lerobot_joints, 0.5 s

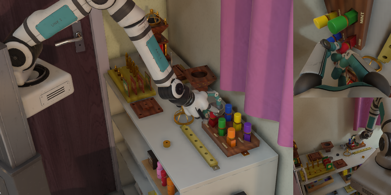R joints 51 51 107 -61 -30 -81, 537 -419 88, 69 -15 -71, -1 98 -22, 20, tips 0 -16 146, -22 7 87, -9 -14 111, -12 17 149, -39 -13 146. Torso joints 766. Base. Camera -594 -1286 1115, 57 61 -55, 69 -72 -8
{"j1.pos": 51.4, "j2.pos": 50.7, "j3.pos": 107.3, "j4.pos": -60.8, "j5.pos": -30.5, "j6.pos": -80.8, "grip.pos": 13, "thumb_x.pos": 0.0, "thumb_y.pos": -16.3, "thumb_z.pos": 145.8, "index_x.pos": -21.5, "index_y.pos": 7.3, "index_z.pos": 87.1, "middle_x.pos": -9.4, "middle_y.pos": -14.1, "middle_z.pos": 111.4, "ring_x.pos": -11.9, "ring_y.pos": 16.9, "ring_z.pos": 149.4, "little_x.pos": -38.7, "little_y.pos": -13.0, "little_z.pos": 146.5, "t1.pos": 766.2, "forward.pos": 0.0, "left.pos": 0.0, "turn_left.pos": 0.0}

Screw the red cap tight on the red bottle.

{"j1.pos": 42.6, "j2.pos": 48.6, "j3.pos": 112.9, "j4.pos": -8.7, "j5.pos": -26.6, "j6.pos": -105.0, "grip.pos": 3, "thumb_x.pos": 0.0, "thumb_y.pos": -3.2, "thumb_z.pos": 138.0, "index_x.pos": -20.1, "index_y.pos": 6.6, "index_z.pos": 93.4, "middle_x.pos": -11.5, "middle_y.pos": -16.4, "middle_z.pos": 104.8, "ring_x.pos": -2.5, "ring_y.pos": -0.9, "ring_z.pos": 139.4, "little_x.pos": -38.6, "little_y.pos": -13.0, "little_z.pos": 146.4, "t1.pos": 766.1, "forward.pos": 0.0, "left.pos": 0.0, "turn_left.pos": 0.0}
